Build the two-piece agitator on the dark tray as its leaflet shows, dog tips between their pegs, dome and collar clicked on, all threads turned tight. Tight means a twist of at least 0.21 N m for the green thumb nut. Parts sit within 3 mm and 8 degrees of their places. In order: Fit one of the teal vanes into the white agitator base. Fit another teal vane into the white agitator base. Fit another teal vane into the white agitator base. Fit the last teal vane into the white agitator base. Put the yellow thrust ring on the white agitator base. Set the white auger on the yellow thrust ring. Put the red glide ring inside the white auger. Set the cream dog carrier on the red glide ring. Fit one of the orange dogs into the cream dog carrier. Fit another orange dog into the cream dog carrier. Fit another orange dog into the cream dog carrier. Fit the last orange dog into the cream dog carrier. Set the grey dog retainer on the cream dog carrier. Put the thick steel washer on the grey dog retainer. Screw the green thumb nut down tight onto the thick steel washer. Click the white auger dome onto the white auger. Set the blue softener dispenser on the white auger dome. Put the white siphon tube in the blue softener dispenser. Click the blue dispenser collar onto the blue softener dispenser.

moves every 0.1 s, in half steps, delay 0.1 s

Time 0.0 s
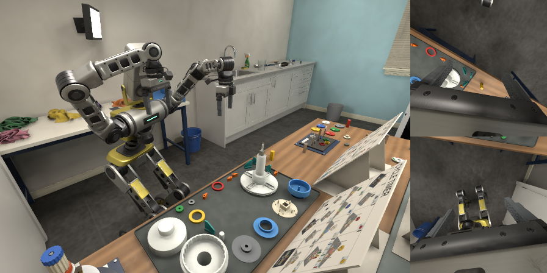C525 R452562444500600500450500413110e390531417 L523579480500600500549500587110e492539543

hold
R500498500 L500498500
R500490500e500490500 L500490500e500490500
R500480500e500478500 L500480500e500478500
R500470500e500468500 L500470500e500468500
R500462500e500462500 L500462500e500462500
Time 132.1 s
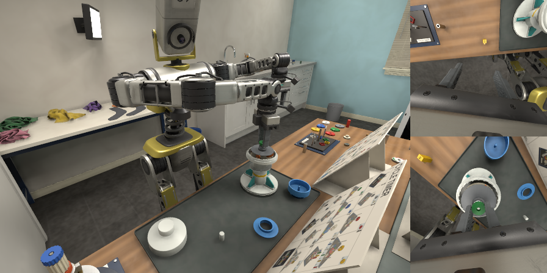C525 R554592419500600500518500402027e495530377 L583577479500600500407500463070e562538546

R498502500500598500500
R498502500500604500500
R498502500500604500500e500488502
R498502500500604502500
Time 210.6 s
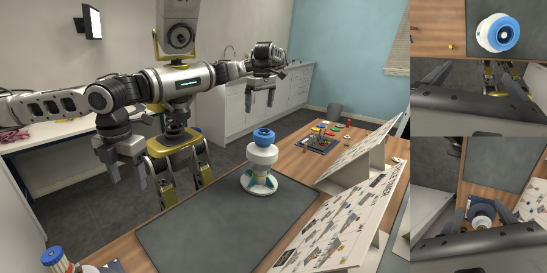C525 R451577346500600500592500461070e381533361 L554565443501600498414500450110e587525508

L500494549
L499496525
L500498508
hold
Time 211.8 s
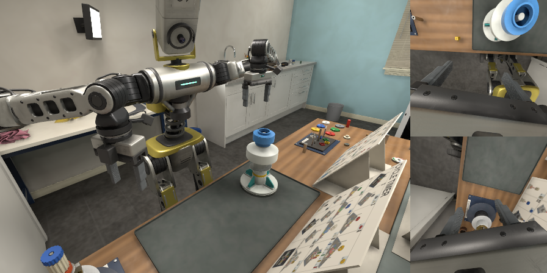C525 R451577346500600500592500461070e381533361 L554563456500600499414500450110e583528520

done
